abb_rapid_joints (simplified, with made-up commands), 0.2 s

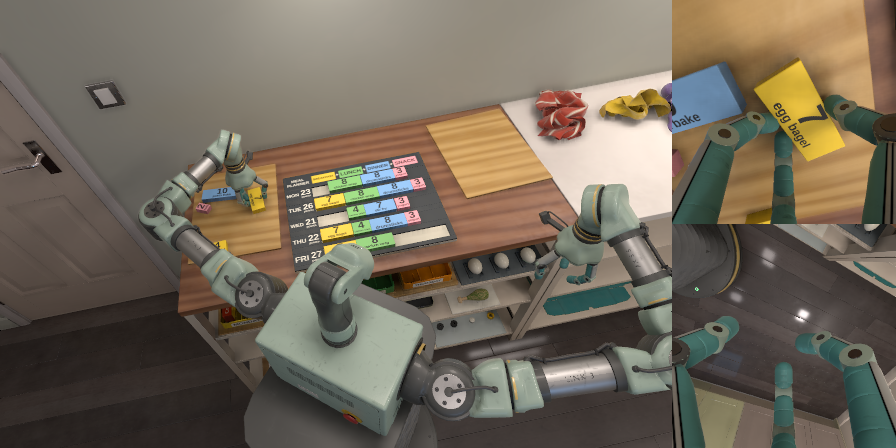R joints 115 62 -91 105 -124 136 -130, 428 -355 166, 0 0 -100, 56 -83 0, 48, tips 0 -54 147, 18 11 147, -19 10 147. L joints 114 84 -109 92 -126 116 -76, 386 570 31, 0 0 -100, 70 -71 0, 34, tips 0 49 147, 11 -7 147, -11 -7 147. Torso joints 263. Base. Camera -220 -212 1041, 50 36 -79, 48 -87 -10
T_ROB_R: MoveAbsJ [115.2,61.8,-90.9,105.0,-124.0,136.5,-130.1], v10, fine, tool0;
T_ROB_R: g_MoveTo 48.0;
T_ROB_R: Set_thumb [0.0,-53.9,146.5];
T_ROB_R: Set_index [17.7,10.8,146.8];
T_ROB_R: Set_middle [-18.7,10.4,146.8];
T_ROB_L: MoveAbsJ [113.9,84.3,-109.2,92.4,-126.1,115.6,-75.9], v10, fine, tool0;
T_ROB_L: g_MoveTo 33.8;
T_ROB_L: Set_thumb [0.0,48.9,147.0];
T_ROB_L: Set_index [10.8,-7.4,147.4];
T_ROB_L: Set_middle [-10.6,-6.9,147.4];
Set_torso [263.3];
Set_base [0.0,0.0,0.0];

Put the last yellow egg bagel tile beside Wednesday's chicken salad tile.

T_ROB_R: g_MoveTo 48.3;
T_ROB_R: Set_thumb [0.0,-54.1,146.5];
T_ROB_R: Set_index [17.9,10.7,146.8];
T_ROB_R: Set_middle [-18.3,10.3,146.7];
T_ROB_L: g_MoveTo 16.2;
T_ROB_L: Set_thumb [0.0,37.7,147.1];
T_ROB_L: Set_index [2.5,0.8,143.3];
T_ROB_L: Set_middle [-3.1,0.3,144.6];
Set_base [0.0,0.1,0.0];
